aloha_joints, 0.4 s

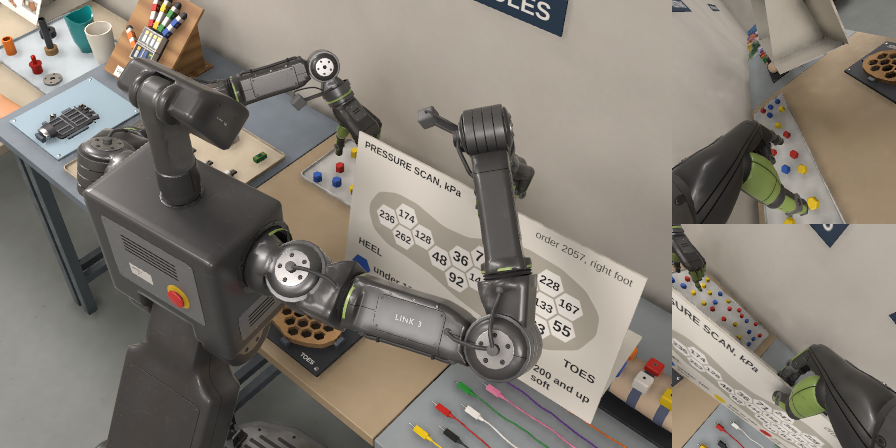R joints 117 84 -69 117 -79 109 -146, 318 -380 418, -18 0 -98, 98 1 -18, 0, tips 16 36 124, 24 51 124, 7 49 125, -10 43 56, -22 42 51. L joints 70 21 -65 66 96 -77 -55, 542 41 150, -1 1 -100, 7 100 1, 60, tips 15 6 124, 15 -95 127, 6 -44 74, -10 -41 66, -22 -39 60. Torso joints 468. Base. Camera -578 -789 1373, 55 44 -71, 59 -80 -4
[1.229, 0.366, -1.128, 1.158, 1.676, -1.349, -0.967, 0.63, 0.015, 0.006, 0.124, 0.015, -0.095, 0.127, 0.006, -0.044, 0.074, -0.010, -0.041, 0.066, -0.022, -0.039, 0.060, 2.050, 1.475, -1.203, 2.048, -1.385, 1.909, -2.542, 0.00, 0.016, 0.036, 0.124, 0.024, 0.051, 0.124, 0.007, 0.049, 0.125, -0.010, 0.043, 0.056, -0.022, 0.042, 0.051, 0.468, 0.000, 0.000, 0.000]

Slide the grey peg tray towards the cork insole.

[1.158, 0.171, -1.166, 0.986, 1.598, -1.239, -1.027, 0.63, 0.015, 0.006, 0.124, 0.015, -0.098, 0.126, 0.006, -0.043, 0.074, -0.010, -0.041, 0.066, -0.021, -0.039, 0.060, 2.049, 1.488, -1.196, 2.030, -1.391, 1.920, -2.579, 0.00, 0.015, 0.054, 0.117, 0.022, 0.045, 0.121, 0.006, 0.041, 0.120, -0.010, 0.042, 0.056, -0.022, 0.042, 0.051, 0.468, 0.000, 0.000, 0.000]
